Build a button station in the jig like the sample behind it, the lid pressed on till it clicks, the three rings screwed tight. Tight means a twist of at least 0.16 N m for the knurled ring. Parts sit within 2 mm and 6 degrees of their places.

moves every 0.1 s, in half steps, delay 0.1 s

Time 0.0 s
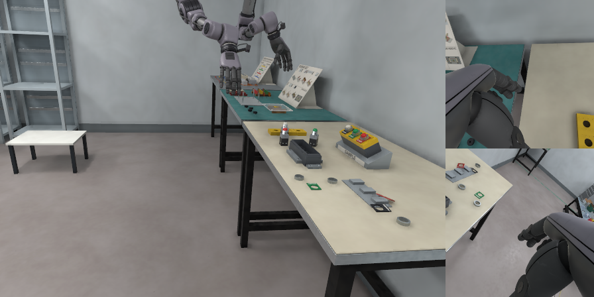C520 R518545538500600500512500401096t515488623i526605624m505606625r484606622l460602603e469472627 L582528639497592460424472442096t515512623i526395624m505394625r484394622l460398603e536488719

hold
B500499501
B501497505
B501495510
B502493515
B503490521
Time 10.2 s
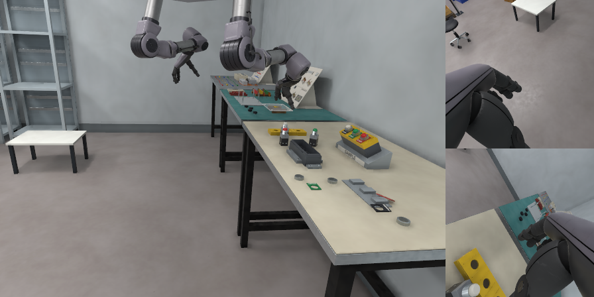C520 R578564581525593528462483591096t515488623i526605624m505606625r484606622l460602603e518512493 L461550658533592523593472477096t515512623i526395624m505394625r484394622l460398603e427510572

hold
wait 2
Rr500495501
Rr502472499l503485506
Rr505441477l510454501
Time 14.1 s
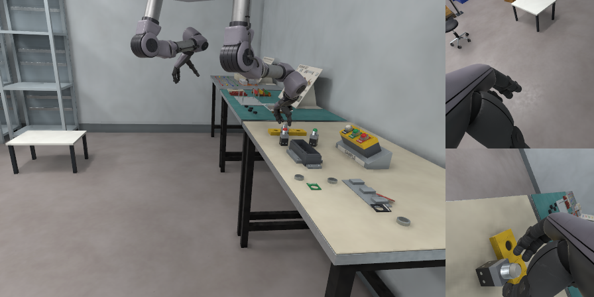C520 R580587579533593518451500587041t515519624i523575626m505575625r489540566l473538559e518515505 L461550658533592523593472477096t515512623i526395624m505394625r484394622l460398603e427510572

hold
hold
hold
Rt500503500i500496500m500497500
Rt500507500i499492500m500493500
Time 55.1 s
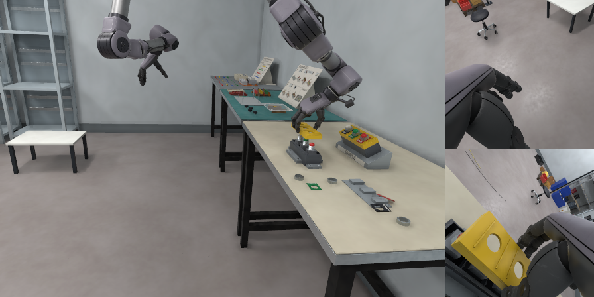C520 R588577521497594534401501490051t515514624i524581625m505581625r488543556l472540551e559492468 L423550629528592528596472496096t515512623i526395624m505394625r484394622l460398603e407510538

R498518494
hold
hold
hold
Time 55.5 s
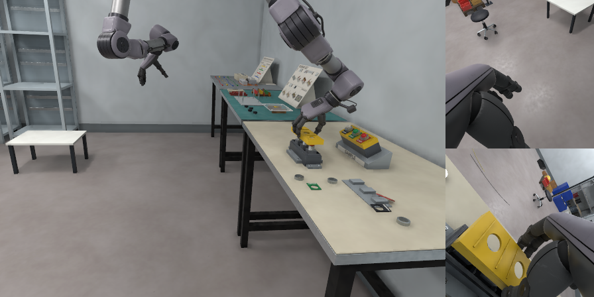C520 R588581518496594534401501488051t515514624i524581625m505581625r488543556l472540551e558493469 L423550629528592529596472496096t515512623i526395624m505394625r484394622l460398603e407510538

R500500500
R502504499
R502508499499502503500
R500510500
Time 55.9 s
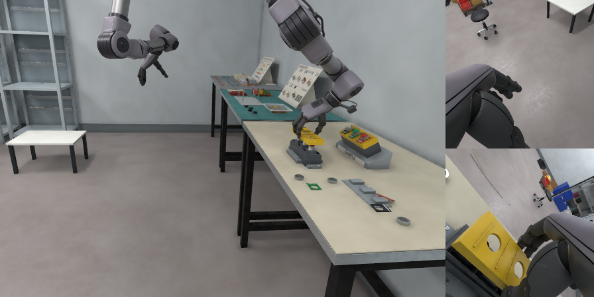C520 R589581518496594534401500488051t515514624i524581625m505581625r488543556l472540551e558493470 L423550629528592529596472496096t515512623i526395624m505394625r484394622l460398603e407510538

R500510500499500503500
R501510497
R502512499
R500512500
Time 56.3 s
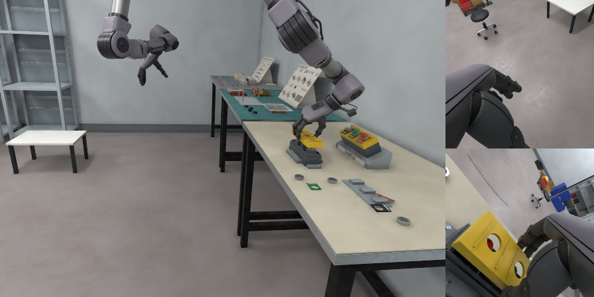C520 R589584518495594534401499488051t515514624i524581625m505581625r488543556l472540551e558495472 L423550629528592529596472496096t515512623i526395624m505394625r484394622l460398603e407510538

R498512501
R500510500
R502510499
R502512499
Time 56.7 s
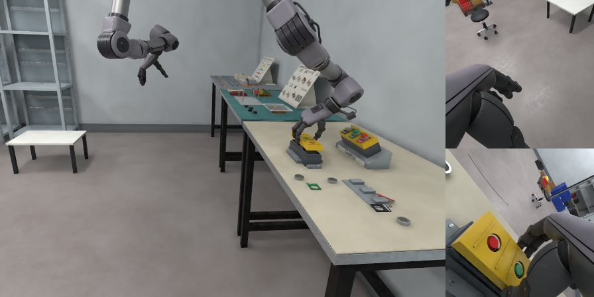C520 R589586518495594534401499488051t515514624i524581625m505581625r488543556l472540551e557496474 L423550629528592529596472496096t515512623i526395624m505394625r484394622l460398603e407510538

R500512500
R498510501
R500510500
R503512501
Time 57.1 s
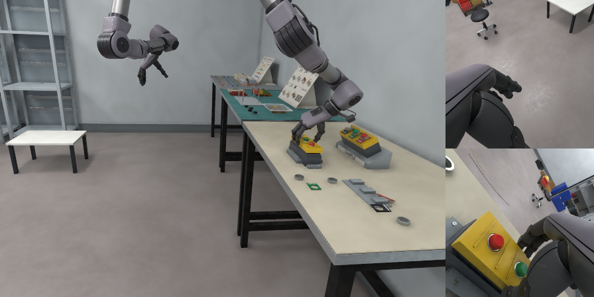C520 R589589518495594534401499488051t515514624i524581625m505581625r488543556l472540551e557498477 L423550629528592529596472496096t515512623i526395624m505394625r484394622l460398603e407510538

R500512500
R498510501
R500512500
R500512500
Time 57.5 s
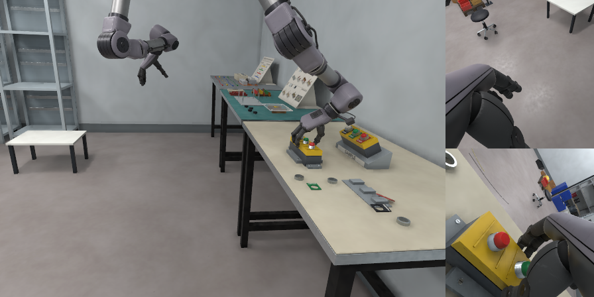C520 R589591518495594534401499488051t514515624i524581625m505581625r488543556l472540551e556499479 L423550629528592529596472496096t515512623i526395624m505394625r484394622l460398603e407510538

R500514500
R500518500
R498522501t505542486
R498500501
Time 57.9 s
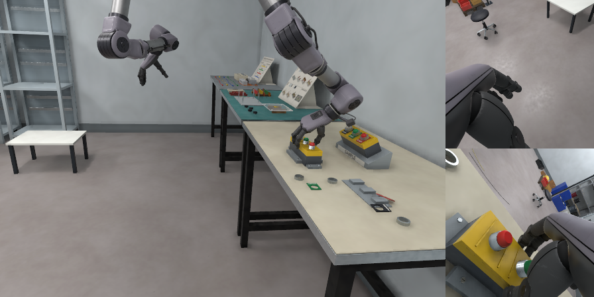C520 R589592518495594534401498488051t513516624i524582625m505582625r488543556l472540551e557499480 L423550629528592529596472496096t515512623i526395624m505394625r484394622l460398603e407510538

hold
hold
hold
hold
hold
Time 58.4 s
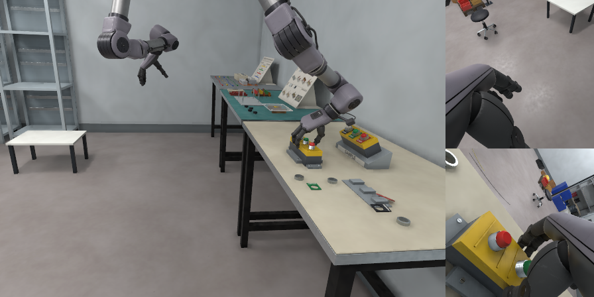C520 R589591518495594533401499489051t513515624i524582625m505582625r488543556l472540551e557499479 L423550629528592529596472496096t515512623i526395624m505394625r484394622l460398603e407510538

R500500500
hold
hold
hold
R500500500
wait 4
Rt502524495i499487498m500487497
Rt500502500i500499500m500499500
Rt500499500i500501500m500501500
hold
Rt500500499i500501500
Rm500501500
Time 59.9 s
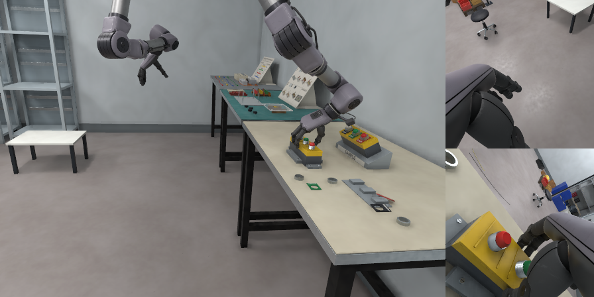C520 R589591518495594533401499489056t513512623i524584625m505584625r488543556l472540551e557499479 L423550629528592529596472496096t515512623i526395624m505394625r484394622l460398603e407510538

Rt500496500i500504500m500504500
Rt501491500i501508500m500508500r500498504l500498504
Rt501489501i501510500m500510500r500499505l500499504
Rt501493501m500507500r500499505l500499505
Rt501498501i500502500m500502500r500499506l500499505
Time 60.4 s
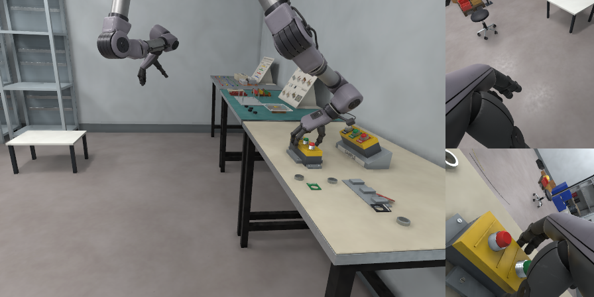C520 R589591518495594533401499488075t514503624i525593625m505593626r488541560l473539554e557499479 L423550629528592529596472496096t515512623i526395624m505394625r484394622l460398603e407510538

Ri500499500m500498500r500499505
Ri500497500m500497500r500499504l500499503
Ri500497500m500497500
hold
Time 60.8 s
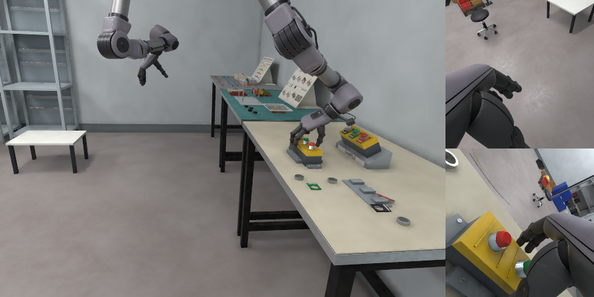C520 R589591518495594533401499488074t515503625i525592625m505592626r489540565l473538559e557499479 L423550629528592529596472496096t515512623i526395624m505394625r484394622l460398603e407510538

hold
R500494500
R498482501
R499468498495502496500
R497456492488502489500
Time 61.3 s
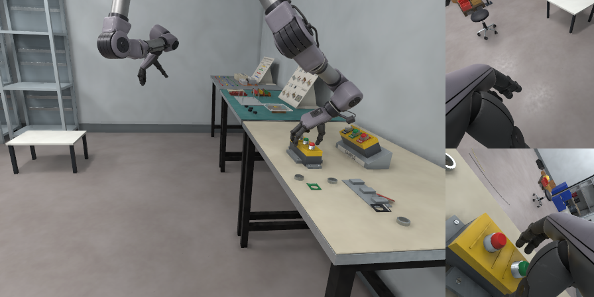C520 R589587518496595532401500489073t515503625i525591625m505591626r489540566l473537559e557497475 L423550629528592529596472496096t515512623i526395624m505394625r484394622l460398603e407510538

R495450484483502480500
R492452477478504476500
R490462469477504474500
R488474463476504473500
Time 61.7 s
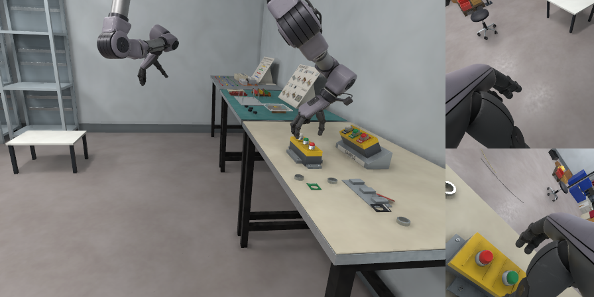C520 R588579513511598519401513490073t515503625i525591625m505591626r489540566l473537559e556491464 L423550629528592528596472496096t515512623i526395624m505394625r484394622l460398603e407510538

R488484458476504473500
R488492458480504475500
R491496463482504478500
R493498474486502485500
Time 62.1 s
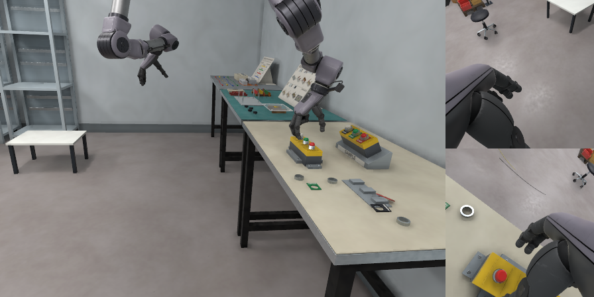C520 R586575503532595501406532489073t515503625i525591625m505591626r489540566l473537559e551485452 L423550629528592528596472496096t515512623i526395624m505394625r484394622l460398603e407510538

R496500486492500491500
hold
R501500497499500498500
hold
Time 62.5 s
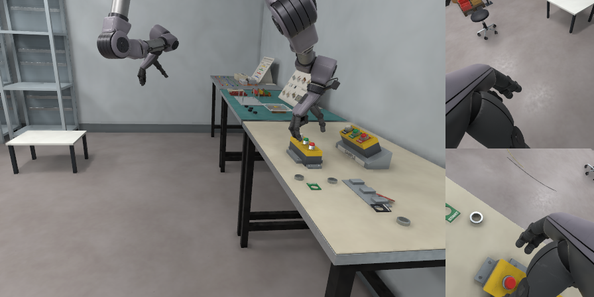C520 R586575501536593497407535488073t515503625i525591625m505591626r489540566l473537559e549485451 L423550629528592529596472496096t515512623i526395624m505394625r484394622l460398603e407510538

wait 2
Rt500497500i500503501m500490498
Rt500492500i501509501m500469484
Rt500487499i501512500m500456461
Rt500488498i501510498m500467455
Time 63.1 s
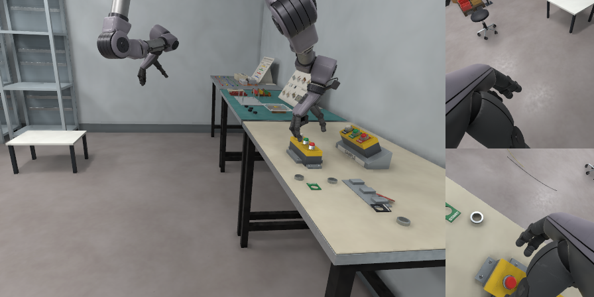C520 R586575501536593497407535488071t515497625i525598626m505568616r489540566l473537559e549485451 L423550629528592529596472496096t515512623i526395624m505394625r484394622l460398603e407510538

Rm500484470
hold
Rm500499494
hold
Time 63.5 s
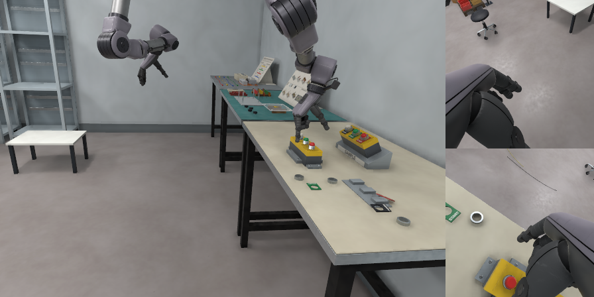C520 R586575501536593497407535488070t515488623i526602625m505543579r489540566l473537559e549485451 L423550629528592529596472496096t515512623i526395624m505394625r484394622l460398603e407510538

hold
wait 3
Ri500502499
hold
hold
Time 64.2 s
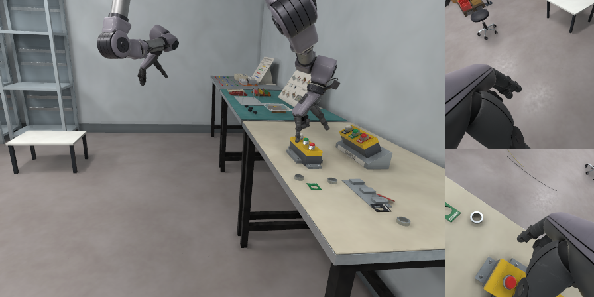C520 R586575501536593497407535488070t515488623i526602626m505544574r489540566l473537559e549485451 L423550629528592529596472496096t515512623i526395624m505394625r484394622l460398603e407510538

hold
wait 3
R499500498t500502501i500502499
R497500488t500509502i500499500
R493500471t500513502i499496500
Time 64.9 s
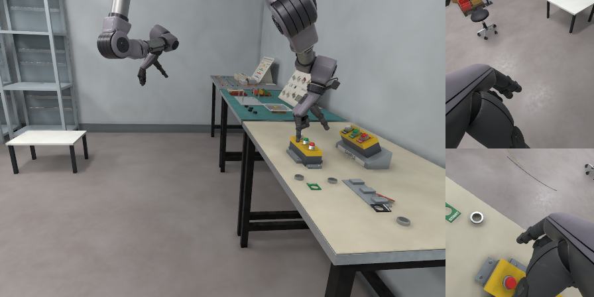C520 R586575500536593497407535488066t515490624i525598627m505544574r489540566l473537559e550484451 L423550630528592529596472496096t515512623i526395624m505394625r484394622l460398603e407510538

R487500446500502500500t500514500i499494499
R478502431502506503500t501511496i500496498
R450506439506520510500t501509492
R423508461512536516500t500509488i500497497
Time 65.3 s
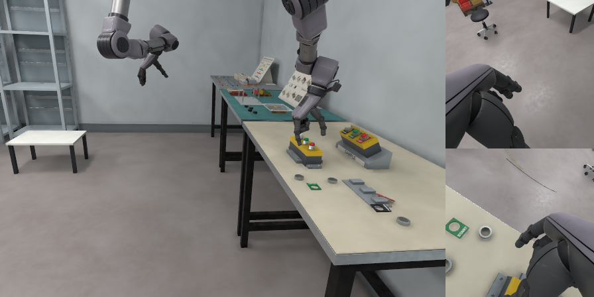C520 R582576489534594497406534492047t515506623i524591626m505544574r489540566l473537559e553474445 L423550629528592528596472496096t515512623i526395624m505394625r484394622l460398603e407510538

R415512478518550517500t500508488i500494493
R428514487520558513500t500504493i500491489
R451516491518560510500t500503495i500490486
R470518493517562508500t500504499i500497501
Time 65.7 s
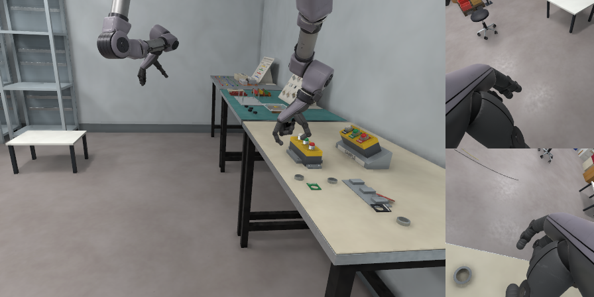C520 R565578484524597498408523531033t516514610i524582617m505544574r489540566l473537559e555462439 L423550629528592528596472496096t515512623i526395624m505394625r484394622l460398603e407510538

R489520490515566505500t500513496i499489500m500500497r500500498l500500498
R505522485514566503500t500500499i500498496m500499500r500500501l500500501
R518522477512564500500t500504499i499493493m500500499r500500499l500500499
R529524467511564498500t500493501i501504495m500500502r500500501l500500501
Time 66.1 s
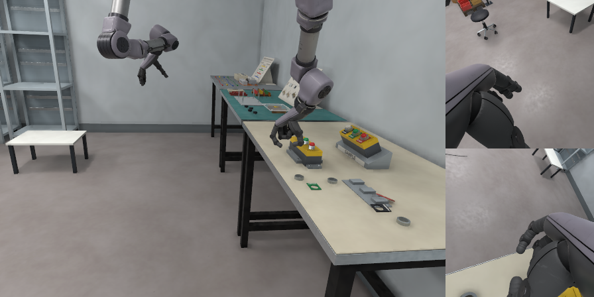C520 R564583481519598498433515573022t516521607i523573612m505543573r489540565l473537559e553459437 L423550629528592529596472496096t515512623i526395624m505394625r484394622l460398603e407510538

R536528456508562497500i500503499
R542530450506562498500
R542530443503558498500
R539528442502552499500
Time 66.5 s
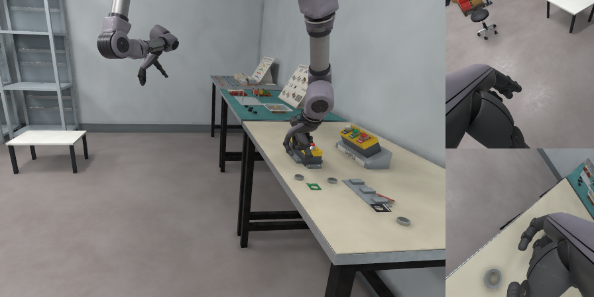C520 R573590469519598493478512597029t516516608i524577610m505543574r489540566l473537559e552462437 L423550629528592529596472496096t515512623i526395624m505394625r484394622l460398603e407510538

R530526446500542500500
R521522454500532500500
R513518468499520498500
R509512480499512498500
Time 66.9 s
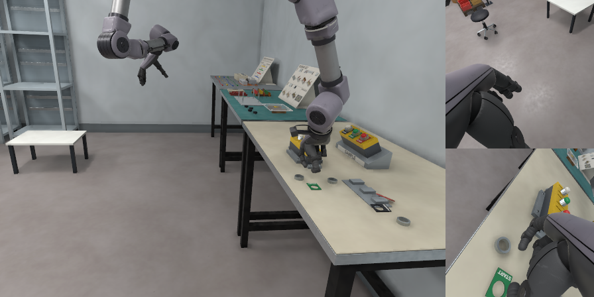C520 R578595459517598488502512599029t516516608i524577610m505543574r489540566l473537559e549467438 L423550629528592529596472496096t515512623i526395624m505394625r484394622l460398603e407510538

R504506491
hold
R500500500
hold
R500500500501500502500
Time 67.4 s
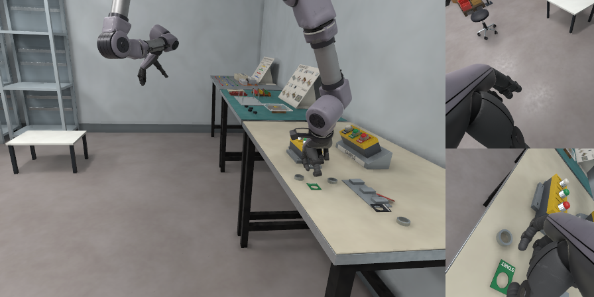C520 R579595458517598487504512599029t516516608i524577610m505543574r489540566l473537559e548468438 L423550629528592529596472496096t515512623i526395624m505394625r484394622l460398603e407510538

R503506498503500505500
R507512496505500508500
R512520493511500514500
R514526491515500519500
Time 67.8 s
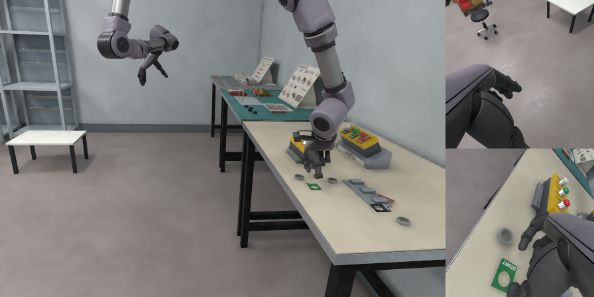C520 R580598457511599492504508600029t516516608i524577610m505543574r489540566l473537559e548473441 L423550629528592529596472496096t515512623i526395624m505394625r484394622l460398603e407510538

R511530491515500519500
R507530493510498515500
R503526498505500508500
R500520500
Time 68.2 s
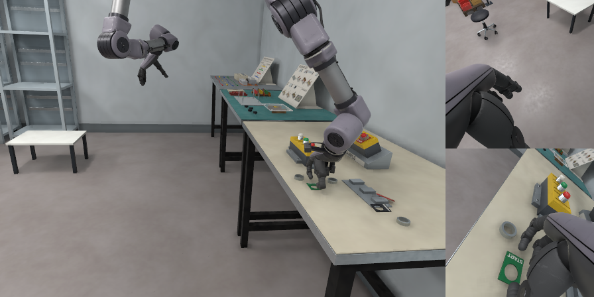C520 R581604457500600501503499600029t516516608i524577610m505543574r489540566l473537559e550487454 L423550629528592529596472496096t515512623i526395624m505394625r484394622l460398603e407510538

R499512498498500501500
hold
hold
hold
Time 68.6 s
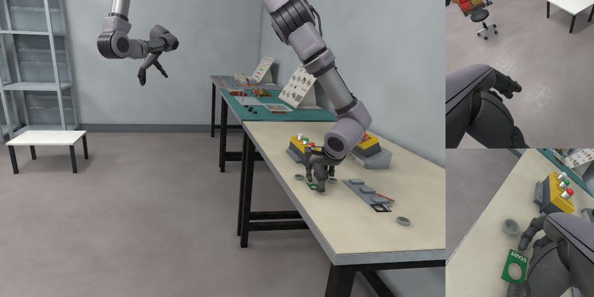C520 R581605457500600500503500600029t516516608i524577610m505543574r489540566l473537559e550489457 L423550629528592529596472496096t515512623i526395624m505394625r484394622l460398603e407510538

Rt500501500i500498500
Rt500505500i500495500
hold
Rt500505500i500495500
Rt500504500i500495500
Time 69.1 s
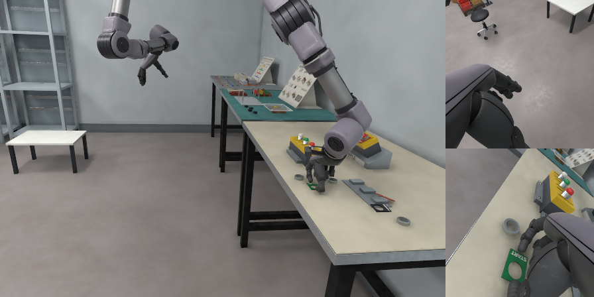C520 R581605456500600500503500600024t516519608i523573610m505543574r489540566l473537559e550489457 L423550629528592529596472496096t515512623i526395624m505394625r484394622l460398603e407510538

Ri500495500
Rt500503500i500495500
Ri500495500
Rt500502500i500495500
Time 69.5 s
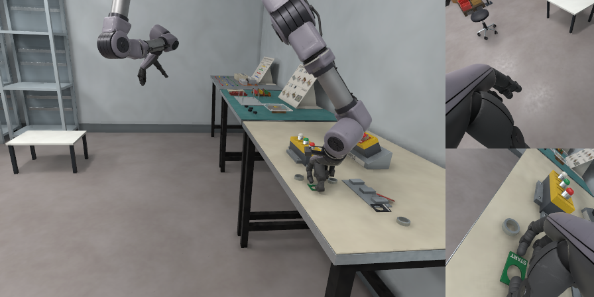C520 R581605456500600500503500600016t516524608i523566610m505543574r489540566l473537559e550489457 L423550629528592529596472496096t515512623i526395624m505394625r484394622l460398603e407510538

R500502500t500503500i500495500
Rt500503500i500495500
Rt500504500i500495500
Rt500504500i500495500
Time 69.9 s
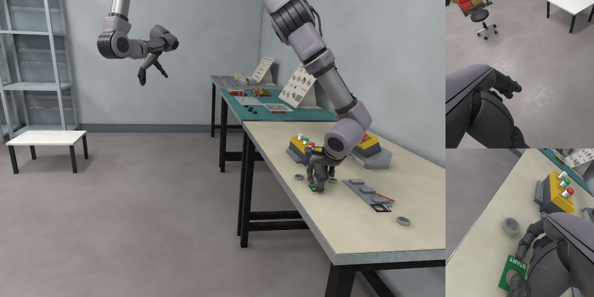C520 R581606456500600500503500600010t516527609i522561610m505543574r489540566l473537559e551490457 L423550629528592529596472496096t515512623i526395624m505394625r484394622l460398603e407510538

Rt500504500i500495500
Rt500504500i500495500
Rt500504500i500495500
Rt500501499i500498499
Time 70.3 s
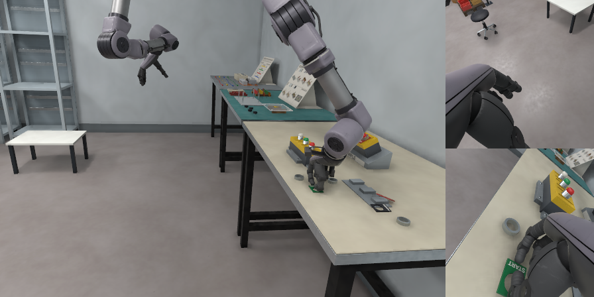C520 R581606456500600500503500600004t516530609i522555610m505543574r489540566l473537559e551490457 L423550629528592529596472496096t515512623i526395624m505394625r484394622l460398603e407510538

Rt501504498i500496497m500500497r500500498l500500498
R499502498t501504497r500500497
R500502500t501507498i500494497m500500497l500500497
Rm500500497r500500497
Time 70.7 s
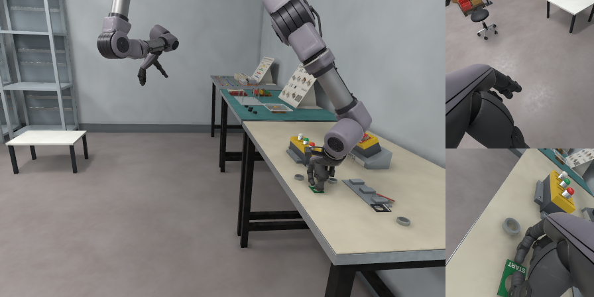C520 R581606456500600500503500600004t515530609i522555610m505543572r489540563l473537558e551490458 L423550629528592529596472496096t515512623i526395624m505394625r484394622l460398603e407510538

Rt501506498m500500497r500500497l500500498
Rm500500497l500500498
Rm500500497r500500497l500500498
hold
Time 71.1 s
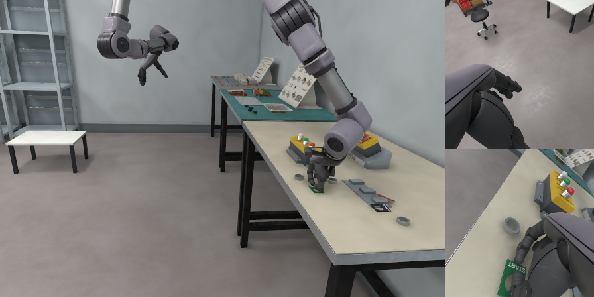C520 R581606456500600500503500600004t515530609i522555610m505544568r489540560l473537555e551490458 L423550629528592529596472496096t515512623i526395624m505394625r484394622l460398603e407510538

Rm500500497r500501498l500501498
hold
Rt501505498i500496498
Rt500502499i500498499m500500501l500500501
Rt500499500i500501500r500499501l500499501
hold
R500502500t500498500i500502500m500500501
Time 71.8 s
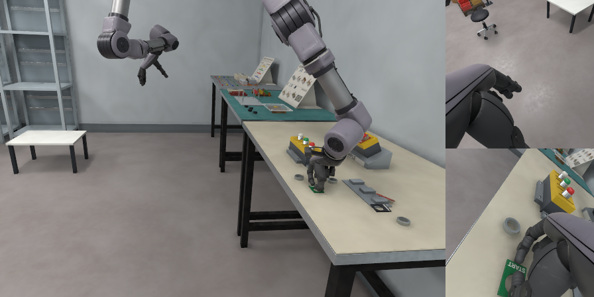C520 R581606456500600500503500600004t515530609i522555610m505544566r489540559l473538554e551490458 L423550629528592529596472496096t515512623i526395624m505394625r484394622l460398603e407510538

hold
Rt500496500i500503500
Rt500493500i501508500m500500502r500500502l500500502
Rt500491501i501512500m500500505r500500504l500500504
